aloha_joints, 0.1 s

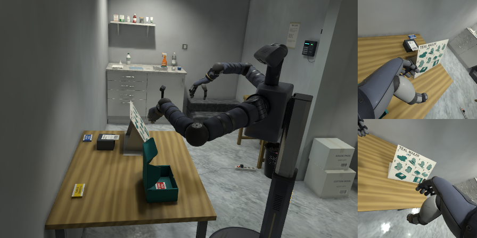R joints 110 46 -93 120 75 -77 67, 499 -122 414, 0 0 -100, 98 18 0, 67, tips 14 6 124, 21 88 125, 4 88 126, -12 88 121, -27 90 109. L joints 63 65 -62 106 87 -42 78, 583 193 356, 6 -86 -50, -93 -23 30, 60, tips 15 -10 125, 21 -84 126, 4 -85 125, -13 -85 122, -28 -87 109. Torso joints 783. Base. Camera -177 1442 861, 43 -84 -34, -87 -48 8
[1.103, 1.134, -1.082, 1.844, 1.510, -0.730, 1.362, 0.62, 0.015, -0.010, 0.125, 0.021, -0.084, 0.126, 0.004, -0.085, 0.125, -0.013, -0.085, 0.122, -0.028, -0.087, 0.109, 1.926, 0.796, -1.622, 2.096, 1.303, -1.351, 1.176, 0.70, 0.014, 0.006, 0.124, 0.021, 0.088, 0.125, 0.004, 0.088, 0.126, -0.012, 0.088, 0.121, -0.027, 0.090, 0.109, 0.783, 0.000, 0.000, 0.000]

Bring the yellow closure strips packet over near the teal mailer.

[1.101, 1.128, -1.081, 1.827, 1.520, -0.731, 1.347, 0.62, 0.015, -0.010, 0.125, 0.021, -0.085, 0.125, 0.004, -0.085, 0.125, -0.013, -0.085, 0.122, -0.027, -0.087, 0.109, 1.921, 0.787, -1.624, 2.080, 1.302, -1.348, 1.169, 0.70, 0.015, 0.005, 0.124, 0.021, 0.087, 0.125, 0.004, 0.088, 0.126, -0.012, 0.088, 0.121, -0.027, 0.090, 0.109, 0.783, 0.007, 0.000, 0.000]
